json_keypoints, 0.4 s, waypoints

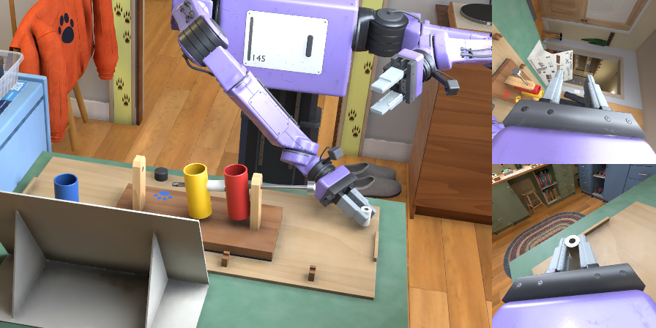R 484 236 42, 49 78 -38, 84 -53 0, 22. L 534 218 356, 82 -55 -19, 13 -14 98, 42. Base. Camera 1998 94 1066, -85 -7 -52, -13 99 7
{"right": {"points": [424.2, 141.7, 87.0, 465.6, 246.9, 41.8, 501.5, 224.2, 41.7]}, "left": {"points": [435.7, 283.5, 378.7, 537.7, 213.5, 386.3, 529.5, 222.2, 325.8]}, "base": [0.0, 0.0, 0.000]}

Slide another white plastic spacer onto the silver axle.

{"right": {"points": [424.8, 141.8, 110.5, 470.2, 244.5, 65.2, 498.0, 226.9, 65.2]}, "left": {"points": [435.4, 283.4, 378.8, 537.3, 213.4, 386.5, 529.2, 222.1, 325.9]}, "base": [0.1, 0.0, 0.000]}
